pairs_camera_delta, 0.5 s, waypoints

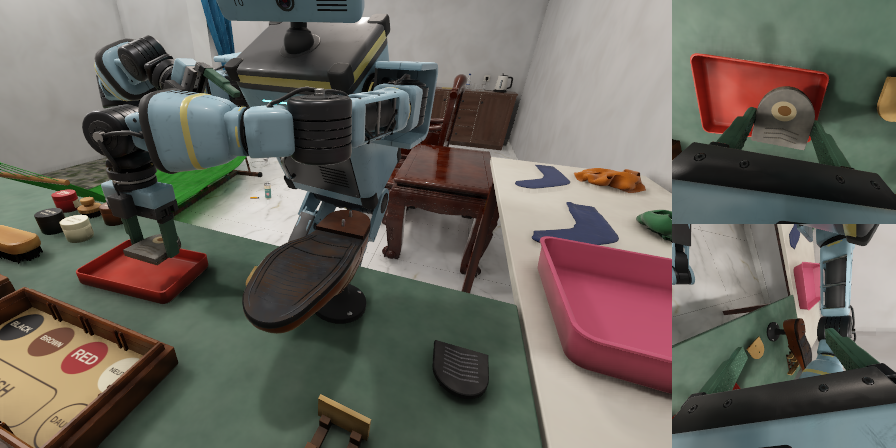R -232 -218 651, 80 60 -3, 49 -68 -55, 110. L -337 39 587, -2 88 48, 93 19 -30, 75. Base. Camera 400, 3 -88 -47

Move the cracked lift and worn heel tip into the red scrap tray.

R: position x=+0 y=+0 z=-1 rotation rx=+0.0 ry=+0.4 rz=+0.3 | L: position x=-21 y=+21 z=+14 rotation rx=+0.1 ry=+0.1 rz=+1.0 grip=-10 | base forward=+0 left=+0 turn_left=+0.0
